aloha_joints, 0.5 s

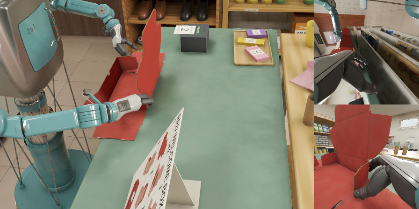R joints 21 33 -27 91 88 -37 -13, 500 -125 890, 1 73 -69, 91 27 30, 77, tips 16 1 124, 21 93 125, 5 93 125. L joints -25 39 6 116 80 -40 -116, 372 296 842, 74 3 -67, -4 100 0, 73, tips 15 -3 124, 21 -91 125, 4 -91 125. Torso joints 348. Base. Camera 836 -1095 1690, -21 76 -62, 98 20 -7
[-0.432, 0.682, 0.111, 2.032, 1.399, -0.691, -2.018, 0.76, 0.015, -0.003, 0.124, 0.021, -0.091, 0.125, 0.004, -0.091, 0.125, 0.358, 0.580, -0.464, 1.581, 1.542, -0.649, -0.225, 0.80, 0.016, 0.001, 0.124, 0.021, 0.093, 0.125, 0.005, 0.093, 0.125, 0.348, 0.000, 0.000, 0.000]

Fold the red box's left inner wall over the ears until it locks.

[-0.329, 0.807, 0.204, 2.030, 1.791, -0.920, -2.089, 0.76, 0.015, -0.003, 0.125, 0.021, -0.091, 0.125, 0.004, -0.091, 0.125, 0.347, 0.559, -0.457, 1.547, 1.572, -0.645, -0.314, 0.77, -0.005, 0.003, 0.121, 0.022, 0.091, 0.125, 0.004, 0.093, 0.125, 0.348, 0.000, 0.000, 0.000]
